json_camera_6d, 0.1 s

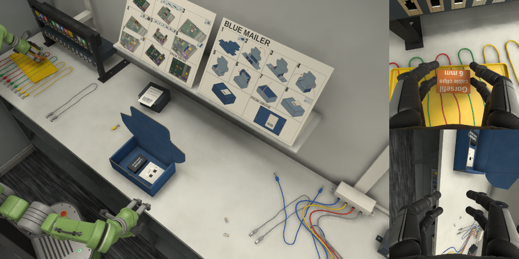R -194 305 1200, 29 0 96, 35 -93 -11, 48, tips 18 -32 147, 18 32 147, -18 32 146, -18 -32 147. L -874 -424 1891, 42 22 88, 63 62 -46, 58, tips 18 37 146, 18 -37 147, -18 -41 147, -18 40 147. Base. Camera 2168, 0 -59 -81
{"right": {"position": [-0.194, 0.305, 1.200], "rotation": [-0.890, -0.370, 0.269, 0.353, -0.929, -0.110], "gripper": 0.048, "thumb": [0.018, -0.032, 0.147], "index": [0.018, 0.032, 0.147], "middle": [-0.018, 0.032, 0.146], "ring": [-0.018, -0.032, 0.147]}, "left": {"position": [-0.874, -0.424, 1.891], "rotation": [0.651, -0.749, -0.123, 0.631, 0.625, -0.459], "gripper": 0.058, "thumb": [0.018, 0.037, 0.146], "index": [0.018, -0.037, 0.147], "middle": [-0.018, -0.041, 0.147], "ring": [-0.018, 0.040, 0.147]}, "base": [0.000, 0.000, 0.000]}

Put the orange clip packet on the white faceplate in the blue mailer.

{"right": {"position": [-0.193, 0.306, 1.200], "rotation": [-0.890, -0.371, 0.266, 0.354, -0.928, -0.113], "gripper": 0.048, "thumb": [0.019, -0.032, 0.147], "index": [0.018, 0.031, 0.147], "middle": [-0.018, 0.032, 0.146], "ring": [-0.018, -0.031, 0.147]}, "left": {"position": [-0.827, -0.403, 1.862], "rotation": [0.697, -0.700, -0.159, 0.559, 0.668, -0.492], "gripper": 0.058, "thumb": [0.018, 0.036, 0.147], "index": [0.018, -0.036, 0.147], "middle": [-0.018, -0.031, 0.146], "ring": [-0.018, 0.031, 0.146]}, "base": [0.000, 0.000, 0.000]}
